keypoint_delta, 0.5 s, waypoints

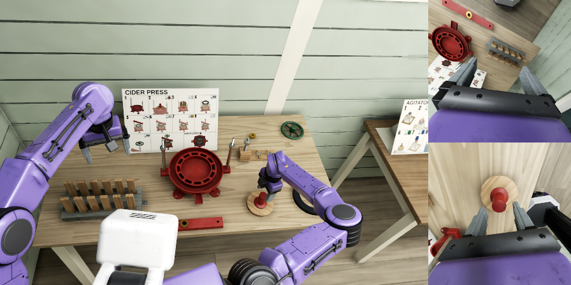R 308 1088 633, 0 100 0, 36 0 -93, 56. L -232 737 532, 0 100 0, -93 0 -36, 94. Base. Camera 1198, 7 78 63, 100 -9 0

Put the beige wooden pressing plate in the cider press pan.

R500553501501501501501501501 L500500500
